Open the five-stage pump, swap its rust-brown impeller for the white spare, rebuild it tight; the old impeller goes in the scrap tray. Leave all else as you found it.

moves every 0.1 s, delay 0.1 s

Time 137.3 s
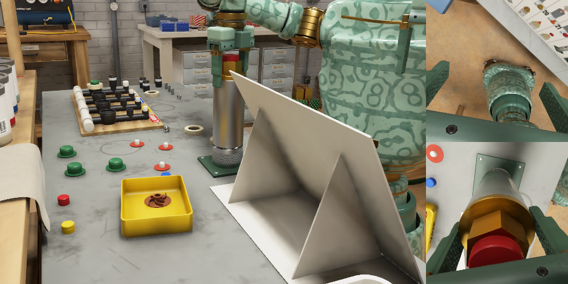C520 R516550491500600500588500547076e504503562 L597530416500600501423500564110e667493423

R501499502500554500500
R501499502500554500500
R501499502500554500500
R501499502500554500500
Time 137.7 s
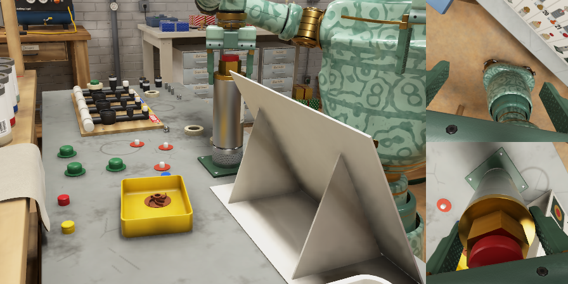C520 R516550491500600500597500476076e503506561 L597530416500600501423500564110e667493423

R502499502500554500500
R502499502500554500500
R502499501500553500500
R502499501500554500500
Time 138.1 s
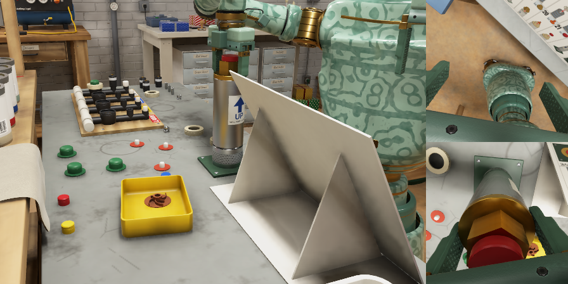C520 R516550491500600500547500412076e502509560 L597530416500600501423500564110e667493423

R502499501500554500500
R502499501499554500500
R502499501499554500500
R502499501499554500500
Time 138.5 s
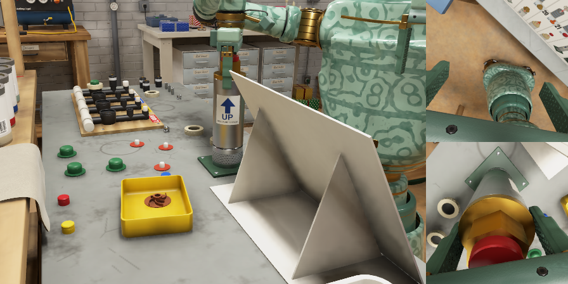C520 R516550491500600501466501406076e502513560 L597530416500600501423500564110e667493423

R502499501499554500500
R502499500499553500500
R502499500499553500500
R501499500499554500500
